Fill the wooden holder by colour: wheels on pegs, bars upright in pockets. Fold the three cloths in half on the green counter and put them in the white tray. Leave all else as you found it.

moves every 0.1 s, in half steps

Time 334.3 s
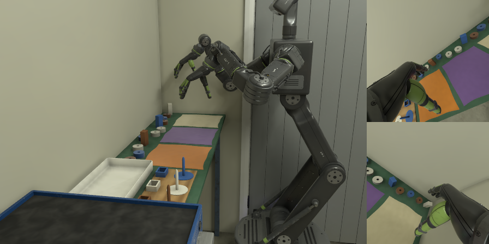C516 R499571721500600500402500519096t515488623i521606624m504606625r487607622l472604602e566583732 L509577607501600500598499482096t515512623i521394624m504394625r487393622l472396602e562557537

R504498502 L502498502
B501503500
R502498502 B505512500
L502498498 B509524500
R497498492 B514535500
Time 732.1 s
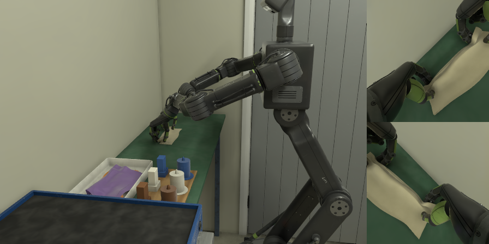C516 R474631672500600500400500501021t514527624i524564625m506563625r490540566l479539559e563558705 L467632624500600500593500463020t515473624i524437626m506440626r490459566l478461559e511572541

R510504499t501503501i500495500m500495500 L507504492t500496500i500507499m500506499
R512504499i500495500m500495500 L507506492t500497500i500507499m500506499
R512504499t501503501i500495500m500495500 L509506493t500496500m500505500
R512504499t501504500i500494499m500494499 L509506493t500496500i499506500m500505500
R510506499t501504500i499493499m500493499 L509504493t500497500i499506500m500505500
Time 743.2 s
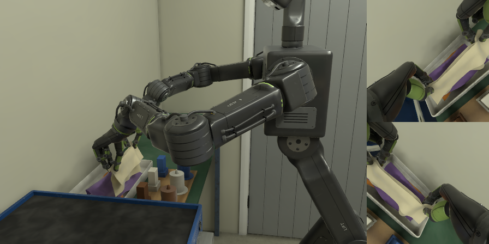C516 R447605534500600500400500501000t513539623i525553626m507554626r490543556l478542550e516553597 L439607486500600499593499463002t515466625i525449626m506449627r490457556l478458551e500558409

R498524498500500496500 L498522500498500498500
R496522500498500496500 L496524500498500494500
R494522500498500494500 L494522502498500494500
R490520501498500494500 L490518503498500494500
R484516501500500494500 L486514505496500494500
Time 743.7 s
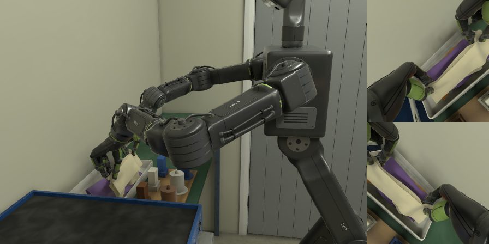C516 R445612533505600500400505501000t513539623i525553626m507554626r490543556l478542550e515556594 L437614486505600498593495463002t515466625i524449626m506449627r490457556l478458551e499560412

R480510502500500494500 L482510505496500494500
R480508504499500492500e488496477 L479510506498500494500
R479510506498500494500e490496477 L479510506498500494500
R480512504500500494500 L481512507498500494500
R482516505500500494500 L482514505496500494500
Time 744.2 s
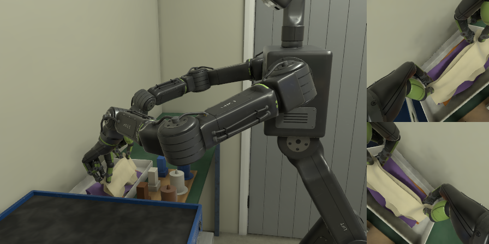C516 R439616534512599500401512501000t513539623i525553626m507554626r490543556l478542550e513556588 L432617487511599496592488463002t515467625i524449626m506449627r490457556l478458551e496561418

R484516503498500494500 L484516505
R486514505500500494500 L488514505498500496500
R490512503500500494500 L490512505498500496500
R494510504 L494508504498500496500
R496506502 L496504502
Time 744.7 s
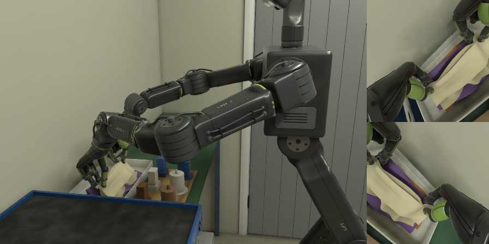C516 R436620534517599500401517502000t513539623i525552626m507554626r490543556l478542550e511557583 L428622487516599494592483463002t515467625i524449626m506450627r490457556l478458551e494562424

R500502502500500500500 L500502502
Lm497522486
hold
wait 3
L504496504
hold
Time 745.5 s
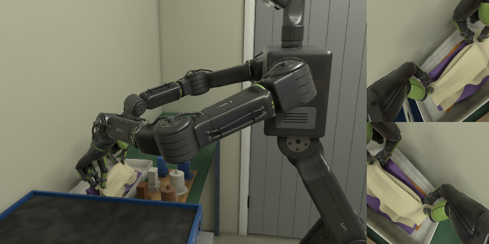C516 R435621535517599500401517502000t513539623i525552626m507554626r490543556l478542550e511558582 L427622488516599494592483464002t515467625i524449626m507450627r490457556l478458551e493562424

hold
hold
hold
hold
hold
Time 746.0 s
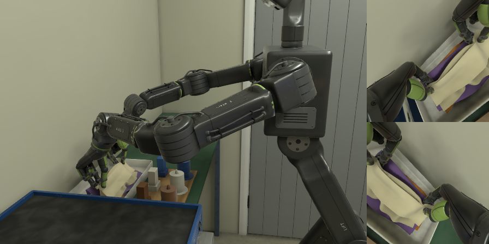C516 R435621535517599500401517502000t513539623i525552626m507554626r490543556l478542550e511558582 L427622488516599494592483463002t515467625i524449626m507450627r490457556l478458551e493562424

hold
Rt507536481
R502496502t505526488i496488495m498486492r500499501l500499501 L500496502t504468487i496513494m498513491r500501501l500501501
R502494502500500502500t503501498i499509500m499507498r500498504l501499503 L500494502500500502500t501495497i500492500m500491498r500500504l501502503
R502494502500500504500t501477501i501526501m500524499r500499506l501497506 L500494502502500504500t500519500i500473500m500472499r500501506l501502507
R502494502500500506500t501471501i500525500m497527499r500498508l501498505 L500494500502500504500t500525500i499473500m499474499r500502508l500501504
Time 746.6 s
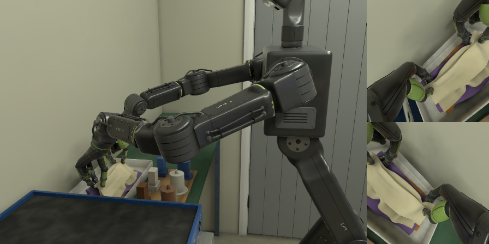C516 R435620535515599500401515502022t515530624i525568627m508567625r490541561l479539555e511557583 L427622488514599495592485463024t515473624i525434626m507433626r490458561l479460556e493562424

R502494502500500506500t500471501i499522499m498523500 L500494500502500504500t500525500i499480499m499475499
R500494502500500506500t500487500m498510500l500500502 L500492502502500506500t500511499i499488499m499489499l500500502e498494500
R500494502500500506500t500497500i499504499r500500502l500500502 L500492504502500506500t500502500i499494500m500496500r500500502
R502494502 L498492502502500506500i499497500
R502494502500500504500l500500502 L498494502502500504500l501500501
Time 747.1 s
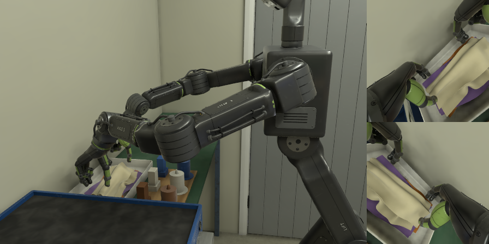C516 R434619535511599500401511501056t515511624i523582625m506583625r490540566l478539558e512558584 L426620488510599496592490463057t515489625i524417626m506417625r490460566l478460558e494561423

R500494504500500506500m501499500 L498494502502500504500t500499500l501500501
L500494502502500504500
R502496502500500504500 L502494500
L502496500500500502500
hold
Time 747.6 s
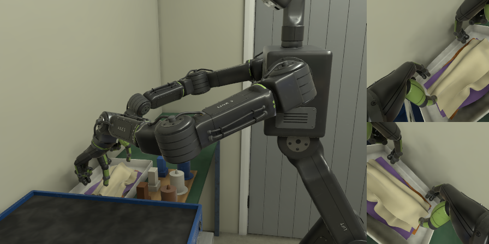C516 R434619535507600500400507501056t515511624i523582625m507582625r490540566l478539559e512558586 L425620488507600497593492463056t515489624i523418625m506417625r490460566l479461559e494561422

hold
hold
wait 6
R506500500502500506500t500505500i500495500m500495500 L510498499502500506500t500488500i500512500m500512500
R510502499501500510500 L518500497505498510500
R512506499501500512500t500505500i500495500m500495500 L522504496505498512500t500489500i500512500m500512500
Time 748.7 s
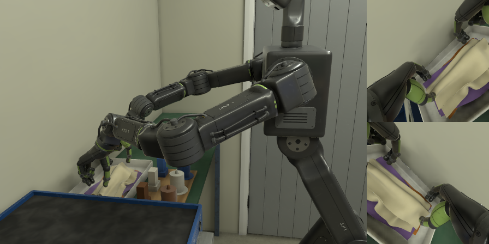C516 R434619535503600500400503501048t515515624i523578625m507578625r490540566l478539559e513558587 L427620488502600499593498463036t515479625i523428626m506428625r490460566l479461559e495562419

R510506499501500512500t500504500i500496500m500495500 L522504496505500510500t500497500
R508508499501500512500t500504500i500496500 L520506496505500510500t500497500i500504500m500504500
R506508498499500512500i500499501m500498500l501500500 L518506497505500512500t500496500
R506508500499500514500t501513498i500494500m499494499r500500498l501500498 L516510497503500512500t500494499i500504499m500503499r500500499
R506506500501500512500t500504500i500499500m500498500r500500499l501500500 L514510499503500510500t500498500i500501500m500501500r500501500
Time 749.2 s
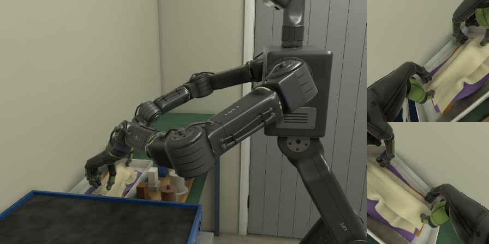C516 R435622534491600501400491501033t516524624i524573625m506572625r490540565l479539558e515562590 L431623487492600503593509463024t515473624i523434625m506434625r490460566l479461559e500565413

R506502500499498508500t500499500m500501500r500500501 L510508499504500506500r500501500
R504500500r500500501e498496500 L504500500r500500501
R502498500500500500500l500500501 Li500499500r500499500
hold
hold
R504498502
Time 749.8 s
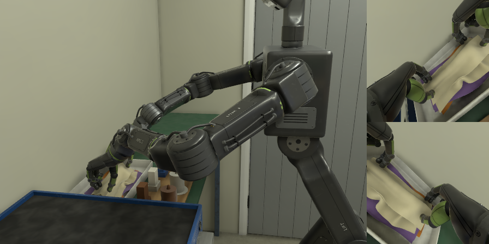C516 R435622534489599501401489501038t515520624i523574625m506574625r490540566l479539560e516561591 L431624487490599504592511463025t515474625i523433625m506433625r490459566l479460559e501567412

R504502502 L504504502
R502508502 L502510502
R502512500 L502512502
R502514500 L502512500
R502514500 L502512500
